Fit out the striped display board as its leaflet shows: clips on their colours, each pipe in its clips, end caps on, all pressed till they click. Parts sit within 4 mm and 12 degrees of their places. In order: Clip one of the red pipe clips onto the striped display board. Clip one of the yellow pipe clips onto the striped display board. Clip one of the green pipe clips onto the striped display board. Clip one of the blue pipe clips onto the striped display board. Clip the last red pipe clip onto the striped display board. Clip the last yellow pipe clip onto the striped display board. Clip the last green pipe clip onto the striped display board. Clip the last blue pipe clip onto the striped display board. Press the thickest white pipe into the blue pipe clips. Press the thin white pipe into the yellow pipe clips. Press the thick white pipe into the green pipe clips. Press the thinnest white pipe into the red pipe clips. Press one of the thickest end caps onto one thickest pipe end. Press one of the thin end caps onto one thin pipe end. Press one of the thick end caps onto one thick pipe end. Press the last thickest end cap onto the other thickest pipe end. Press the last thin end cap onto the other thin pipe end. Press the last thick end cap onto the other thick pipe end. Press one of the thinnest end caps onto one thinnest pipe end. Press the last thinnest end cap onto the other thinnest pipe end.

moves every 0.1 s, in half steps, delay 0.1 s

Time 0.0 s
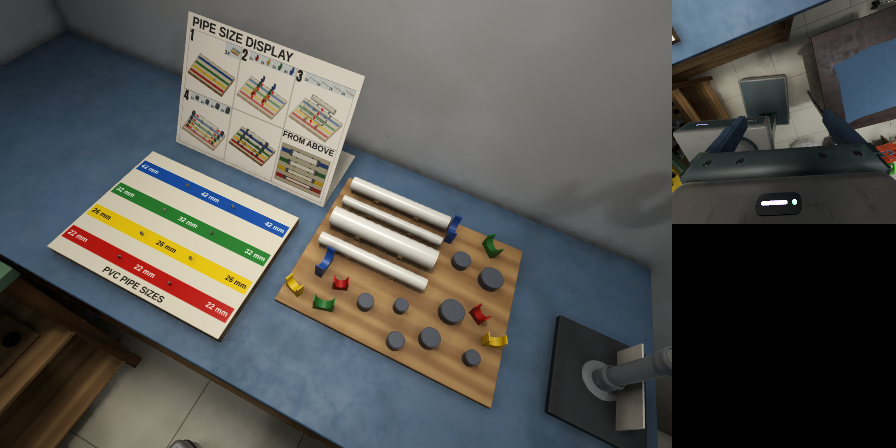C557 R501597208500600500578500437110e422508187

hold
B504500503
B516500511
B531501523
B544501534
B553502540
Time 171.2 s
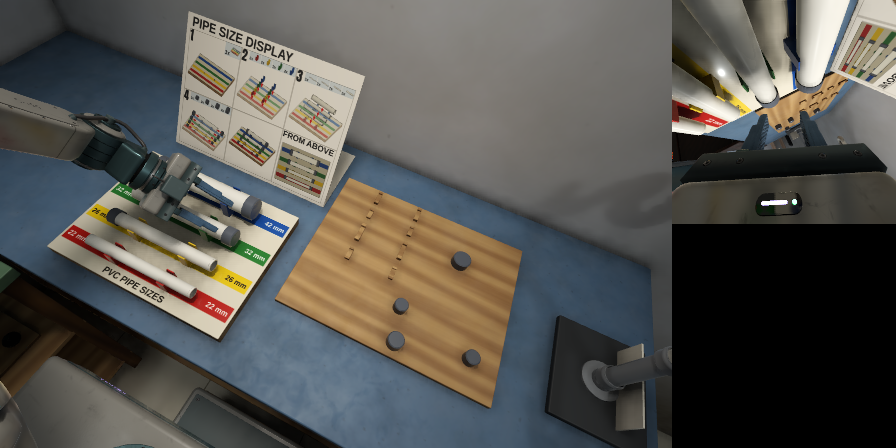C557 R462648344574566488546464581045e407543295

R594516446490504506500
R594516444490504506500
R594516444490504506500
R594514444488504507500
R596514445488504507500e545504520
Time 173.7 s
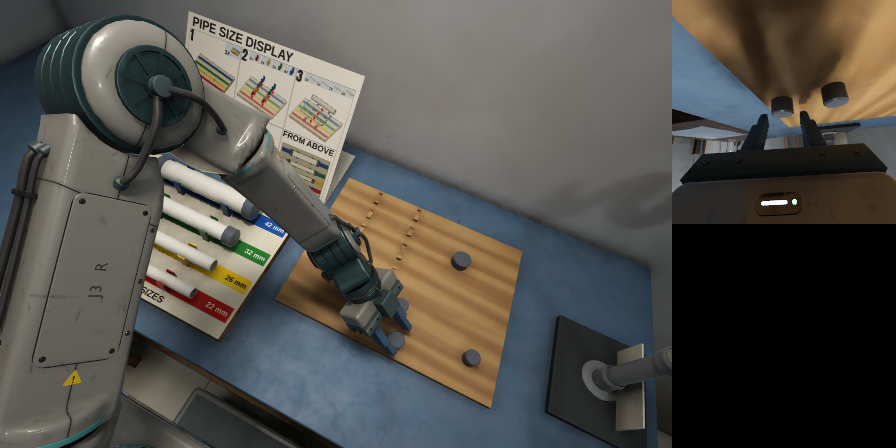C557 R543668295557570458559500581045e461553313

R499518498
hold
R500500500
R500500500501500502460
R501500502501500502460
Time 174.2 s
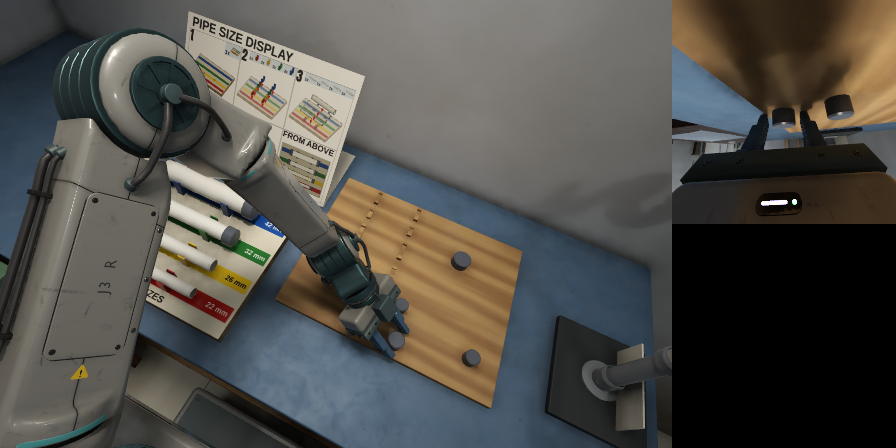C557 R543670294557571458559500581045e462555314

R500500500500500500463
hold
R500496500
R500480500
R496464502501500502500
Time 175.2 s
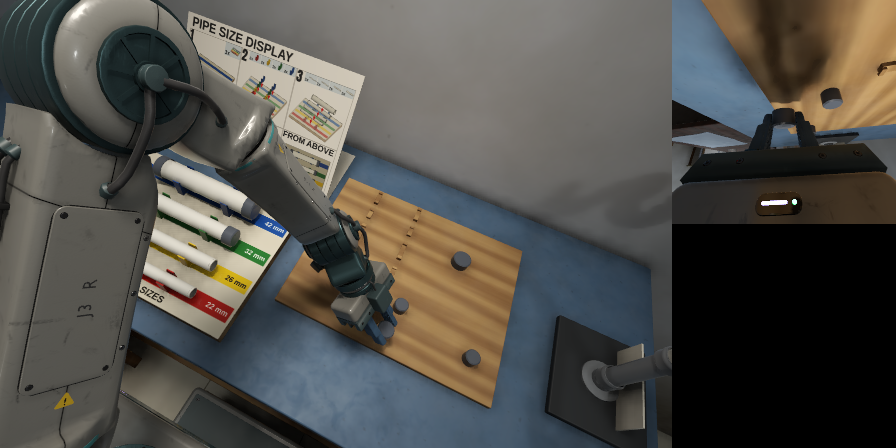C557 R533663298545582465557504582031e467539300

R433502526515498537500
R431502526515500537500
R430502525515500537500
R432502524515500537500
R430502525515500537500
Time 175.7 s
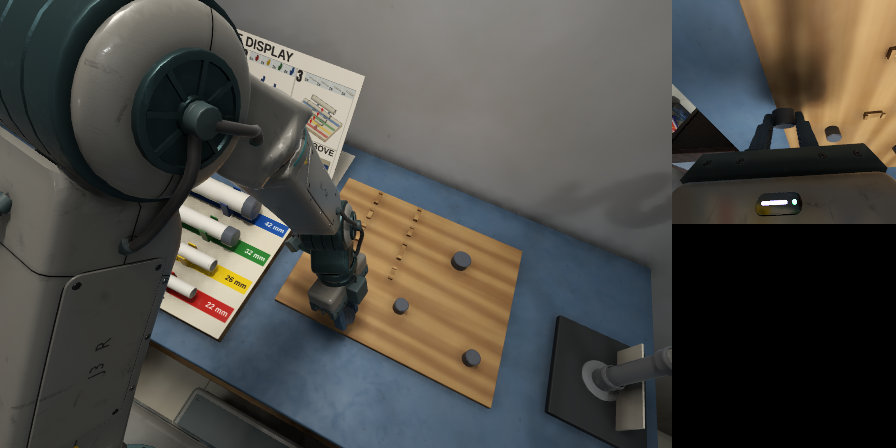C557 R515664305516596478553510584031e478530285

R431500526515500537500
R431498526515500535500
R431498526513502536500
R428498525513502538500
R429498527513502538500
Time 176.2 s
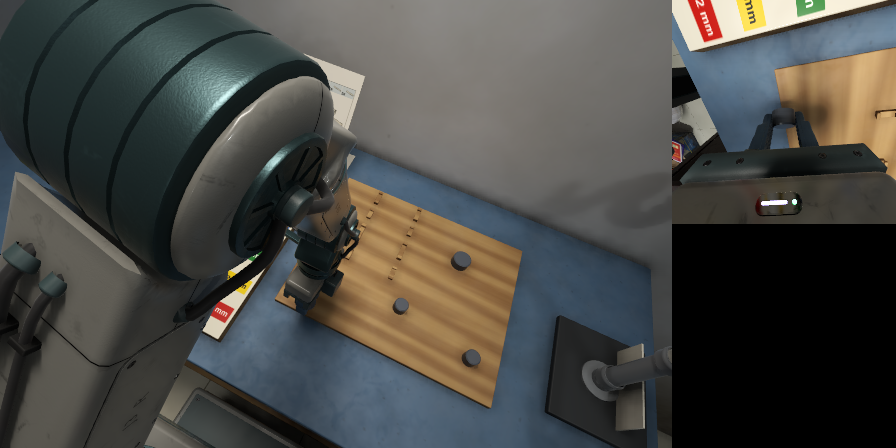C557 R496663312485598490550516585031e489529276

R430496525513502538500
R431496526513504538500
R430496525512504538500
R431494526512504538500
R429494527512506538500
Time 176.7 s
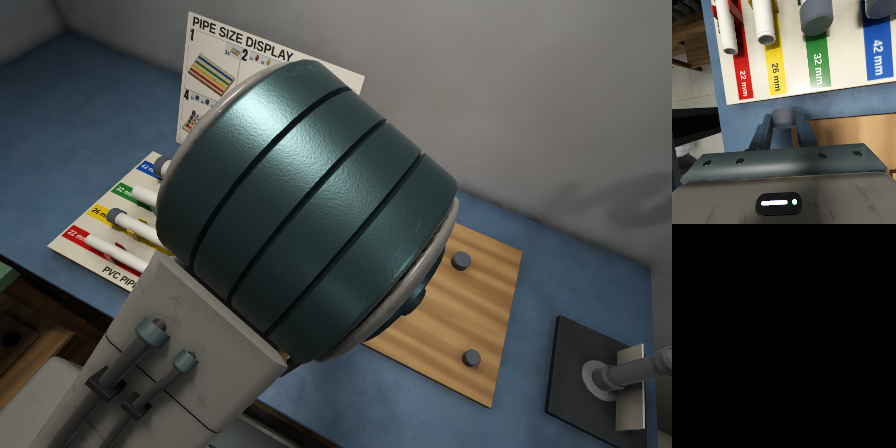C557 R477661319453588501545523586031e502535270

R431494526511506537500
R432494524511506537500
R442494522509506531500
R455496517506506526500e538540497
R469508509505504517500
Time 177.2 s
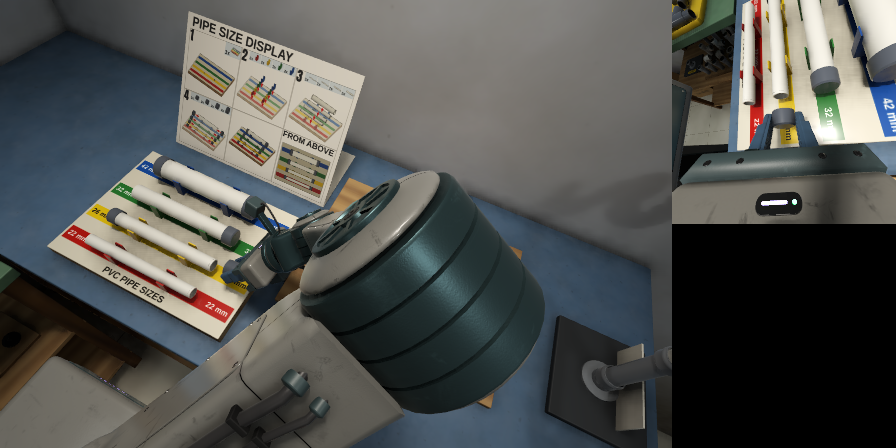C557 R461659324430571511542529586031e515546268

R482518499
R492514497
R497506499500500500500
hold
hold
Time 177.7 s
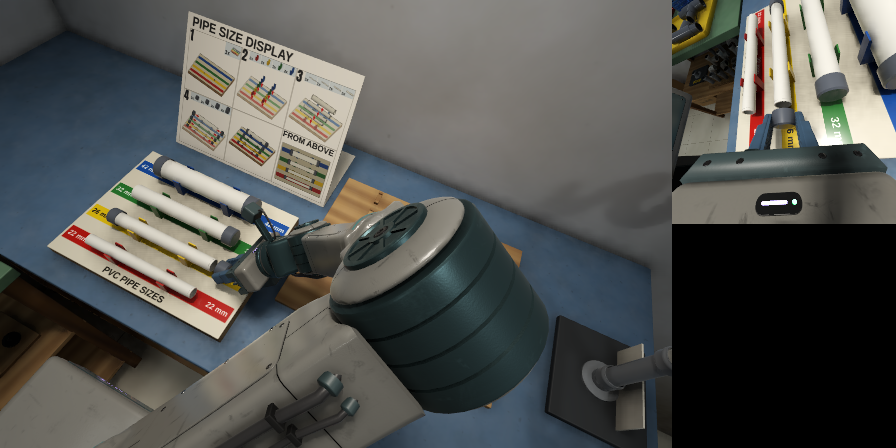C557 R459662324427568512542529586031e518550269

R493500503
R483502507
R483502507
R491500504
R493500503
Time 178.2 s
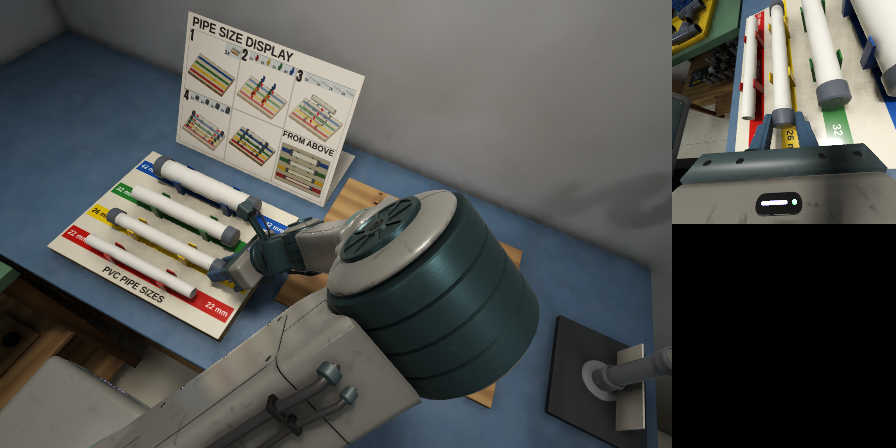C557 R456662326428568512541529586031e518551271

R491500504
R487500505
R483500507
R482500509
R482500509
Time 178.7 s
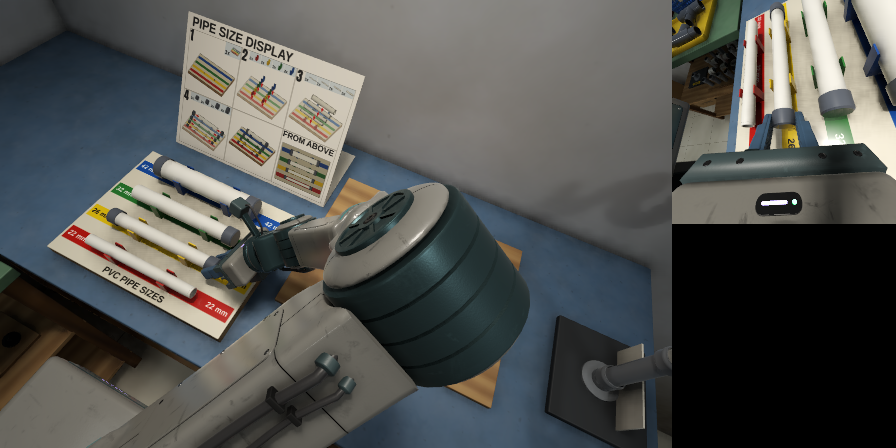C557 R453662327428568512541529586031e517551272

hold
hold
R498500501
R506500498
hold
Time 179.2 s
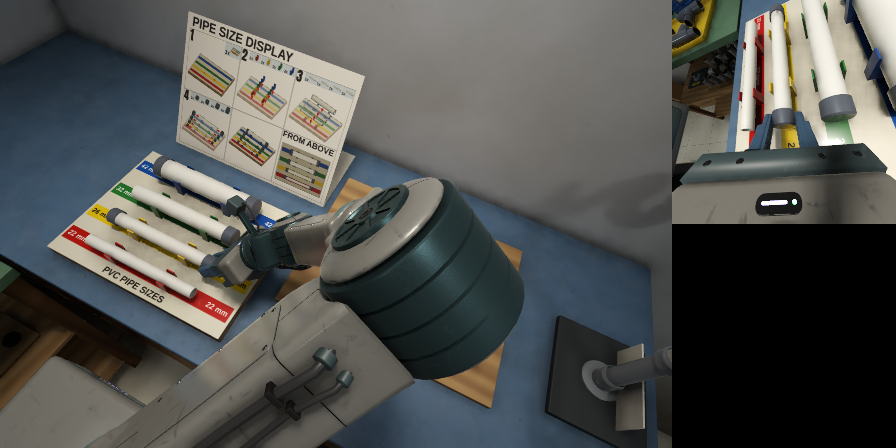C557 R452662327428568512542529586031e517551273

R506500498
hold
R506500498
R500500500 B500500500
hold
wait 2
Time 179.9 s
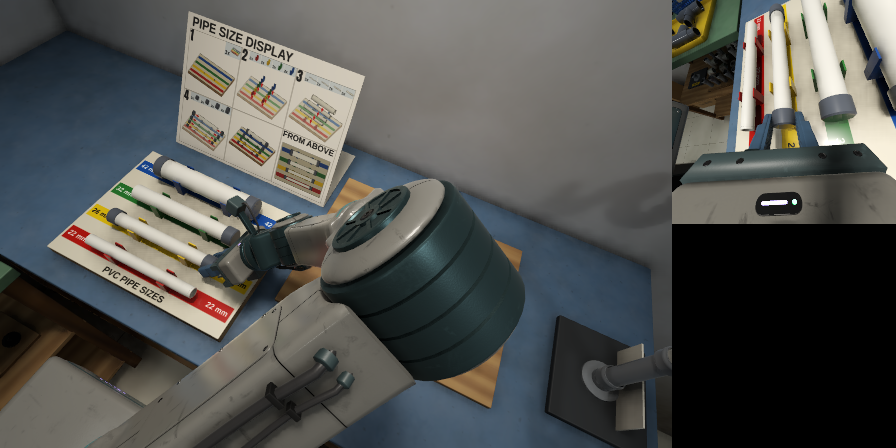C557 R452662327428568512542529586031e517551273

R500500500500500500510
hold
hold
hold
R502498499
R506480504
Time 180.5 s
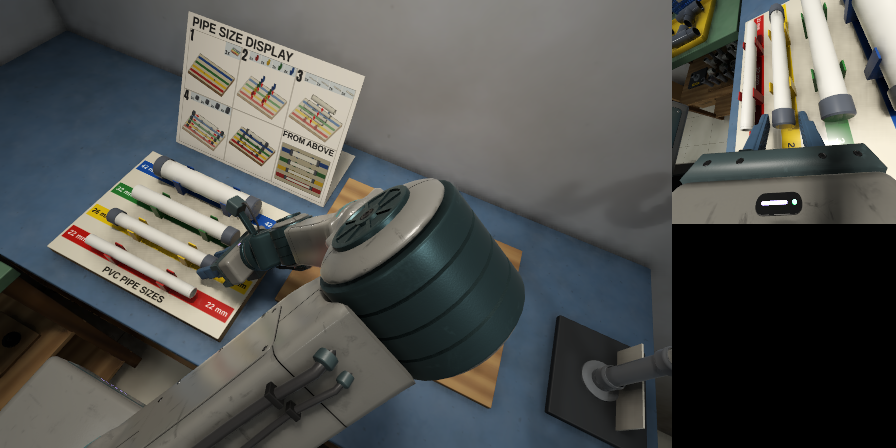C557 R452662327428568512542529586041e517551273

R513460510
R533446517500502500500
R558444519502508499500
R583462518506512498500
R600488513506516498510
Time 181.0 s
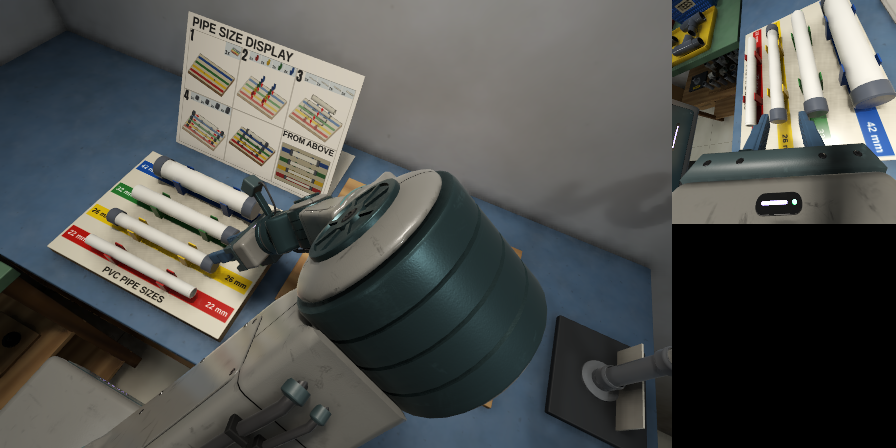C557 R462651331429568515545528585041e513544268

R610506511506518498500
R613510507507518497500
R612510508507518495500
R612510508507518495500
R612510508507518495500
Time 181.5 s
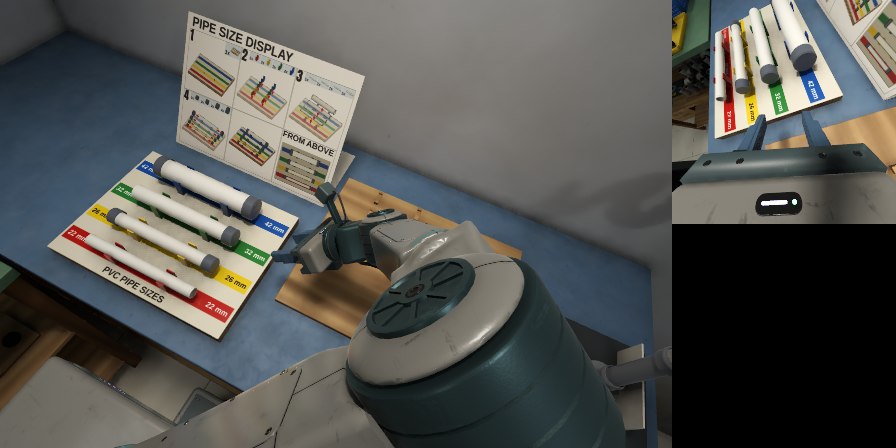C557 R494652334436569532561521577051e521547256

R612508508507518495500
R614508509506518493500e519522488
R613510507504518494500
R612510508504518494500
R612510508506518493500
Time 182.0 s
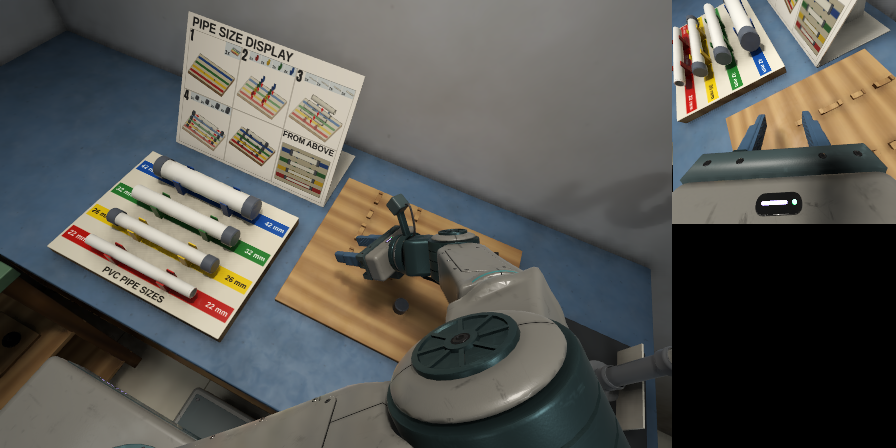C557 R522655336444570544572514568051e526552252

R612510508506518493500
R613510507506518493500
R613508507504518494500
R613508507504520494500
R612508508506518493500
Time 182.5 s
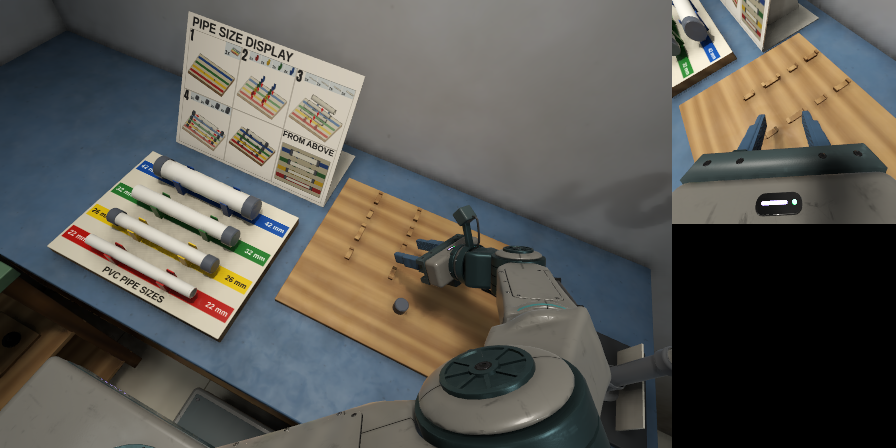C557 R555657339458571557584507554051e533565251

R612510508505518491500
R603510507503518492500
R589508506502516495500
R561514505503510497500
R532522504
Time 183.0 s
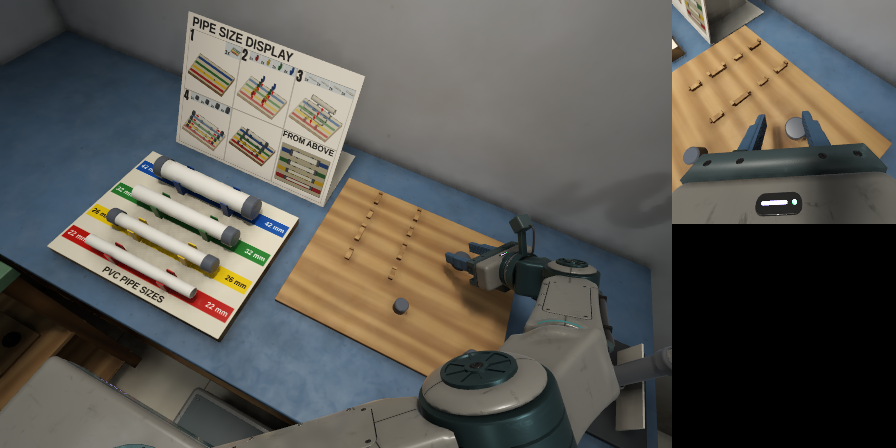C557 R580660340469570564591501542051e537578254

R512518502501502497500
hold
hold
R500500500
hold
hold
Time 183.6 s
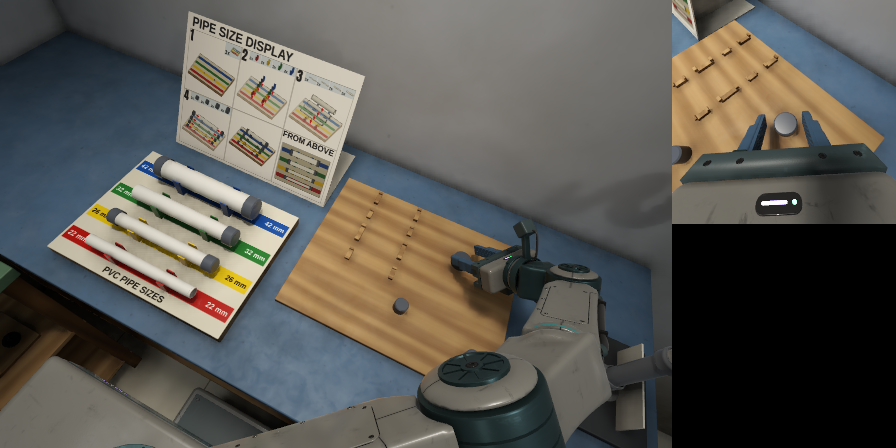C557 R582663341471570565591500541051e537581254

hold
R498500501
hold
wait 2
R500516504
R499530507
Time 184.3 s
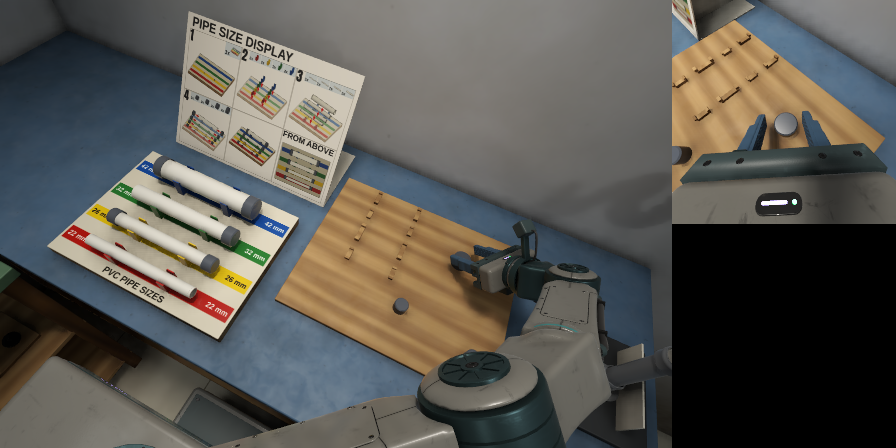C557 R582664341471570565591500541051e538582255

R500534506
R501528502
R500516500
hold
hold
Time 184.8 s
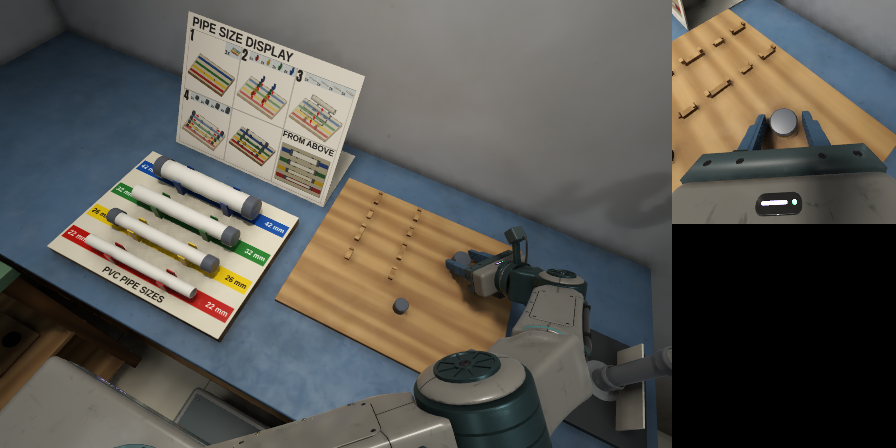C557 R582670342471570565591500541051e538586256

R498500501500500500460
R500500500500500500460
R500500500500500500460
hold
R497486499
R497464499
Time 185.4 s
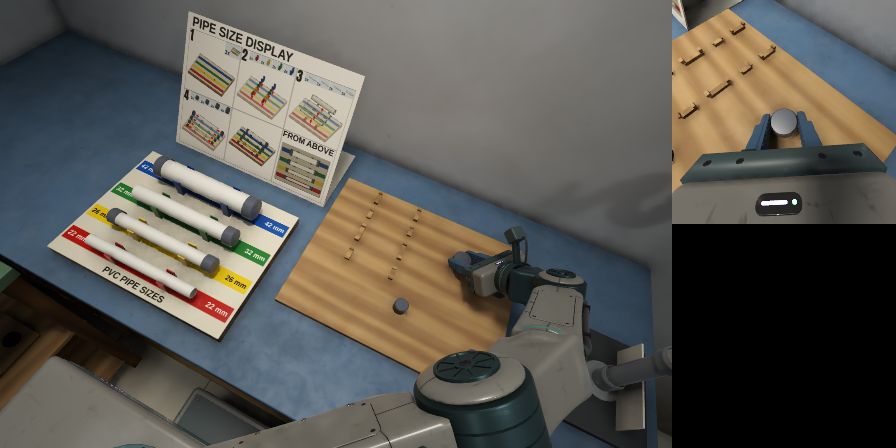C557 R582670342471570565591500541037e538585256

R486442502497498497500
R461432505491496495500
R432442509486494493500
R410466511480490489500
R396484515477488486500
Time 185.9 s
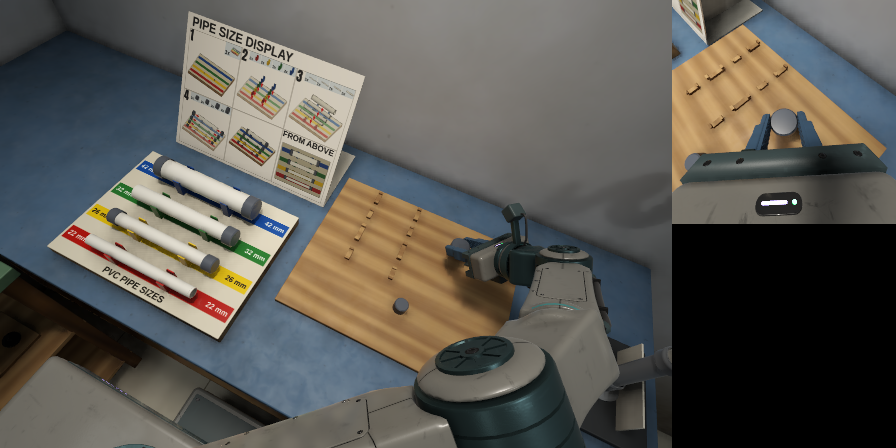C557 R571656343472576558590499544037e531564257

R392490517477488486500
R393490514477488486500
R392490512479488485500e426428552
R393490514478490483500
R393490514478490483500
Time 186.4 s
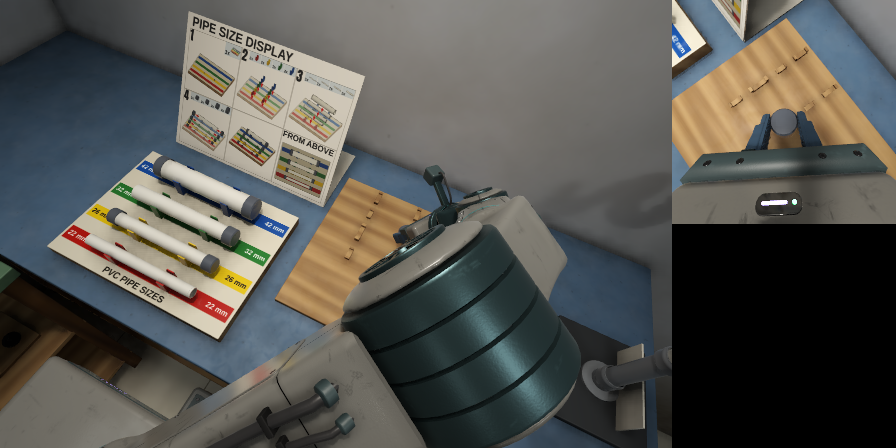C557 R545653346478589540584497553037e517547266

R393488514478490483500
R394488516480488482500
R394488516480488482500
R396490515480490482500
R395488513481490480500
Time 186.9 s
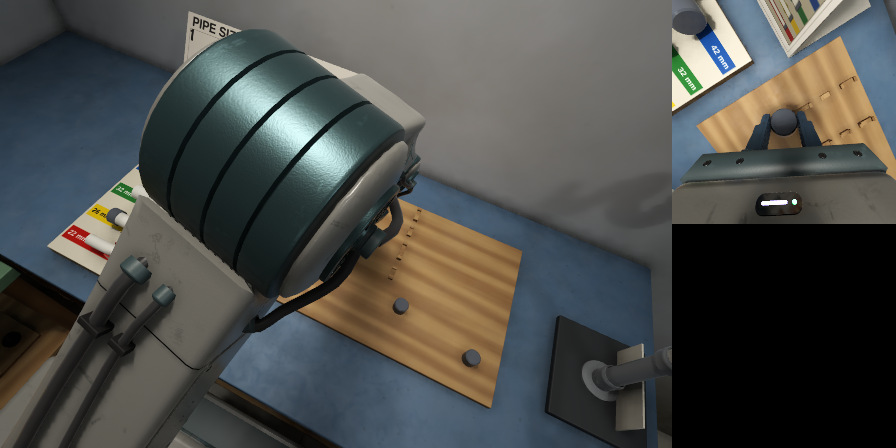C557 R513650350491598519577494563037e488532282

R393488514481490480500
R394486516481490480500
R397488517483490479500
R396488515483492479500
R394486516483492479500
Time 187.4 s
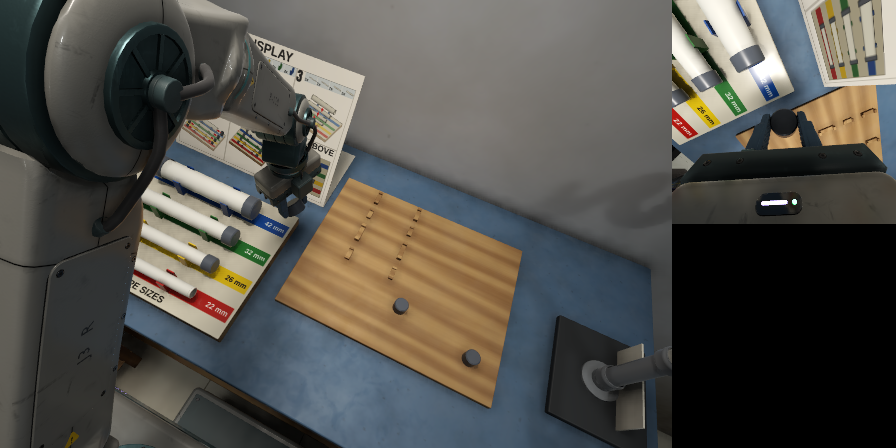C557 R485647354509600502570492571037e462528291

R394486516483490479500
R396486515485490478500
R397486517486492478500
R397486517486492478500
R396486515485490478500
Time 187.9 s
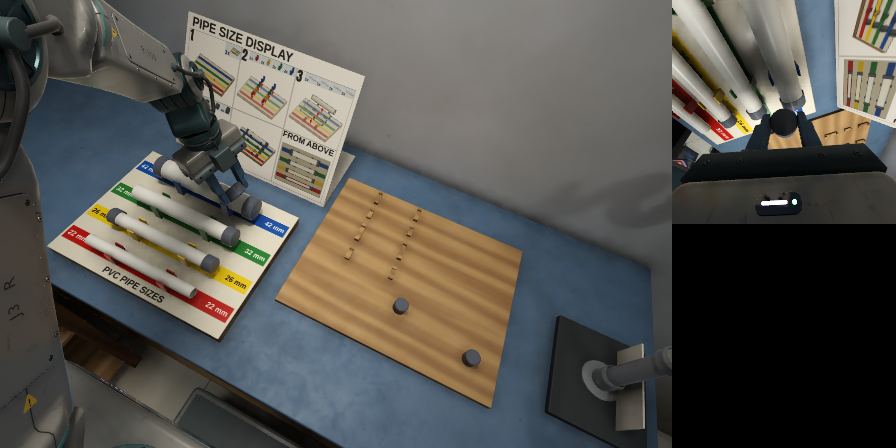C557 R460643358528596491562489577037e445531295

R394486516486490478500
R395486518486492478500
R395486518486492478500
R397484517488492477500e418554521
R396484515490492476500
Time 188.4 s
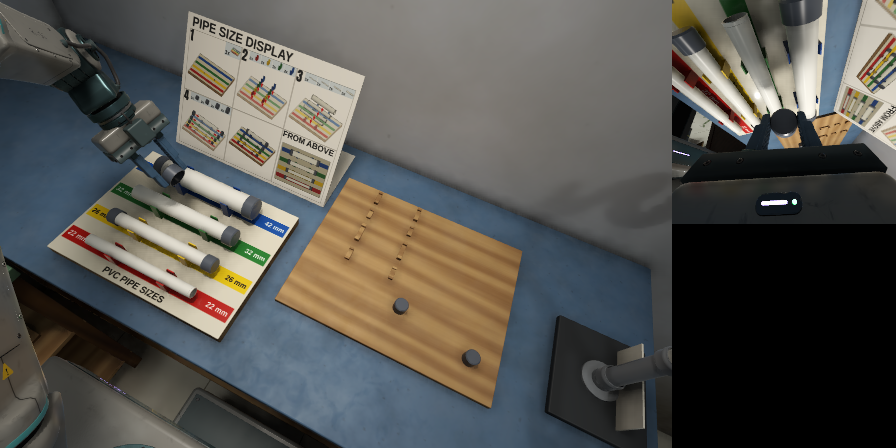C557 R429639363550585481552488584037e421544303

R398490516490492476500
R404502518491492478500
R423526519492494482500
R452560520495496487500
R480586519497498493500
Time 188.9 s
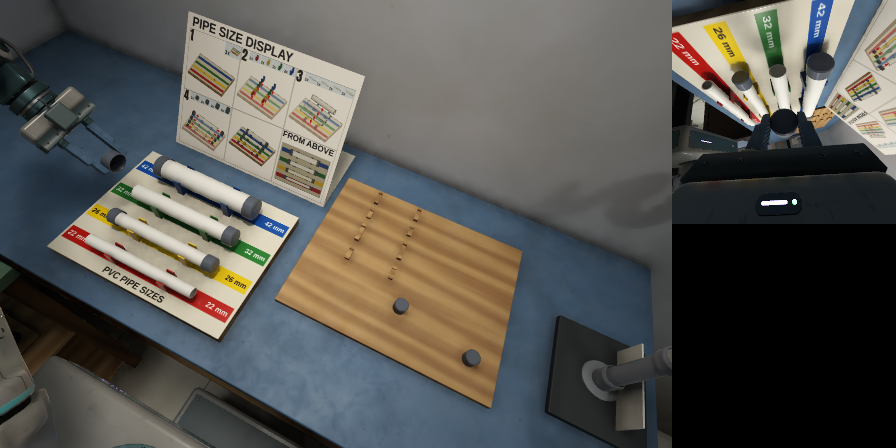C557 R406639367566572479544485588037e405561308

R498598516
R505586513
R506562508
R504536505
hold
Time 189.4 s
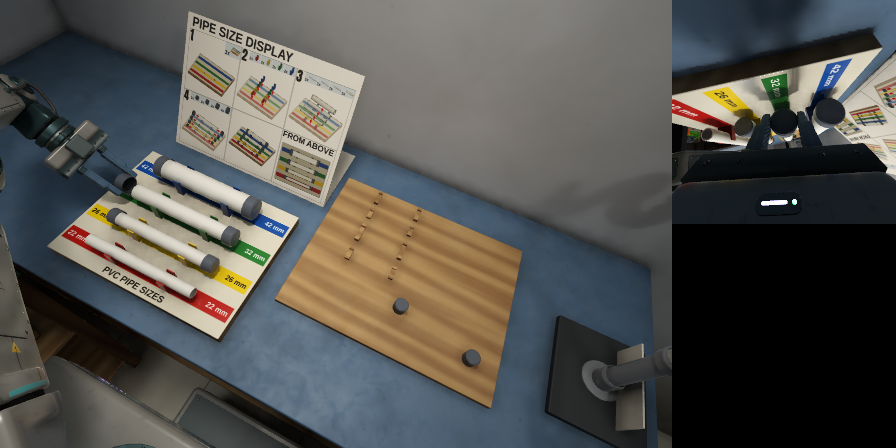C557 R404662371568570478543485589037e401582314

hold
hold
hold
R507500495
R512500493498498501500
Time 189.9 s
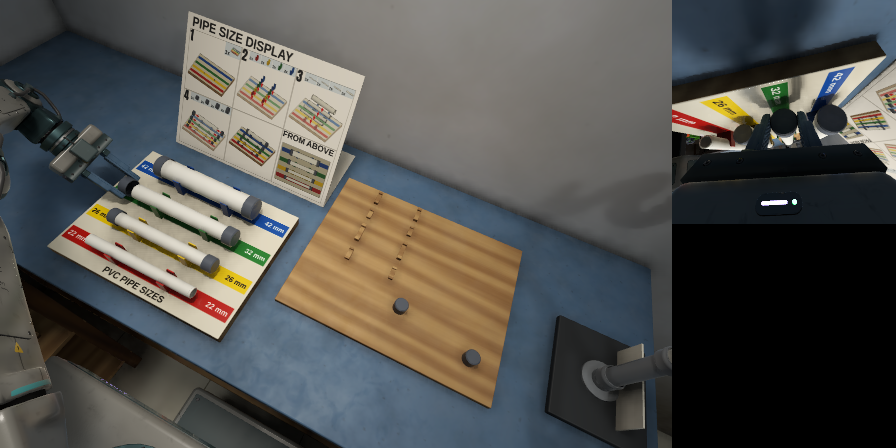C557 R404663371568570479543485589037e401581314

R512500493
R508500494
R507500497
R507500497
R507500497
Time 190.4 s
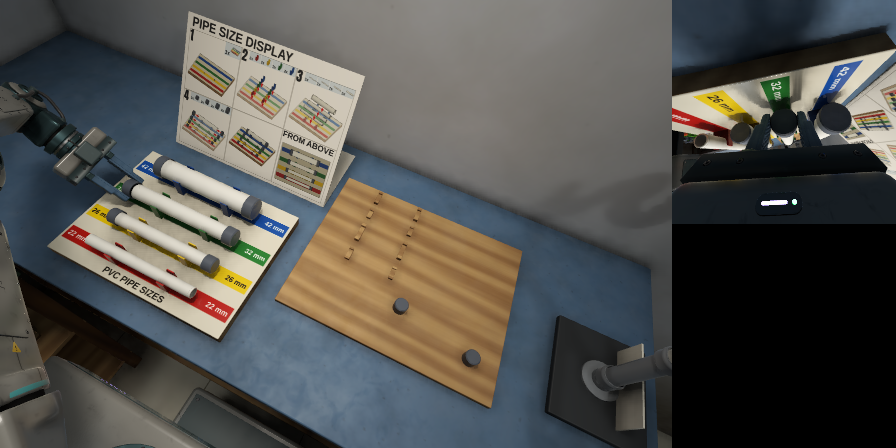C557 R407663369568570479542486589037e402578314

R509498496
R513500495
R516500491
R520500490
R518498492
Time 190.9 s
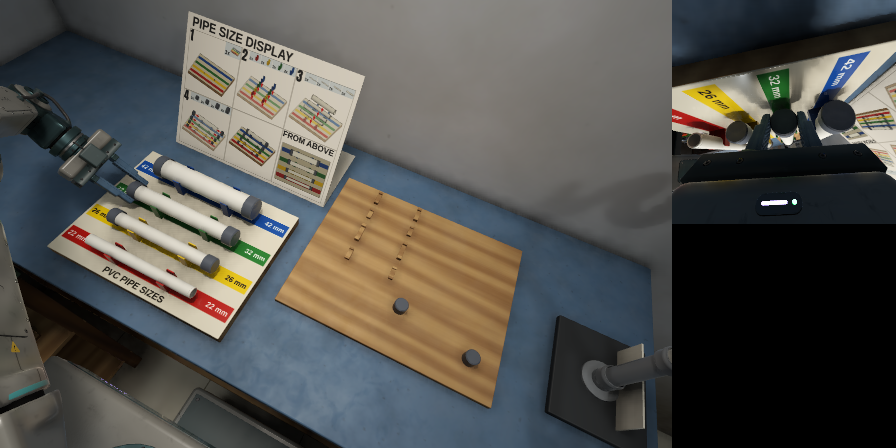C557 R409663368568570479542486589037e403576313

R511498495
hold
R502500499
R494500502
hold
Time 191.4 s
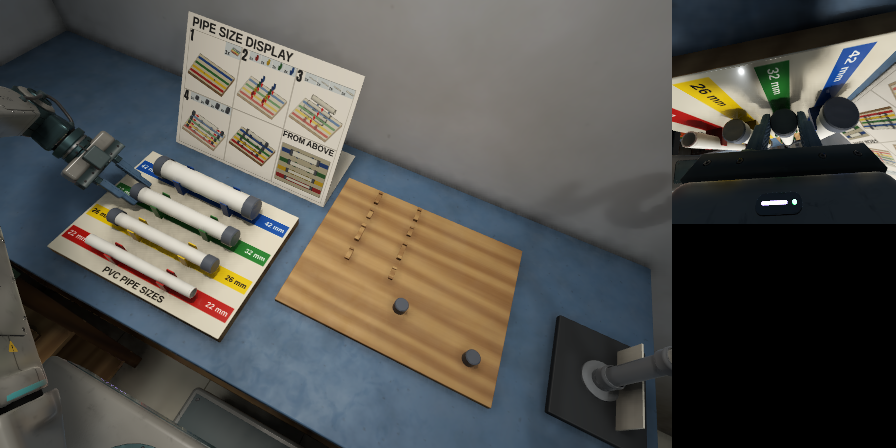C557 R411663367568570479542486589037e404574313

hold
hold
R500500500
hold
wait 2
R500500500500500500510
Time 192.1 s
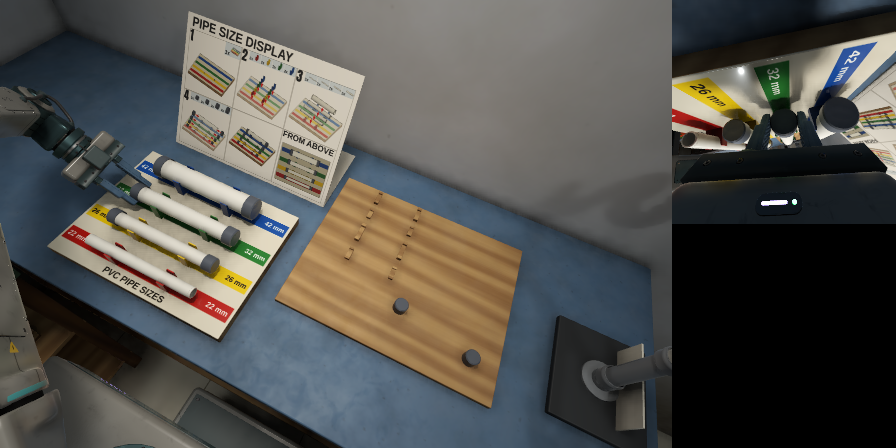C557 R411663367568570479542486589037e404574313

hold
R500500500
R500500500
R499490498
R497468497
R501444491
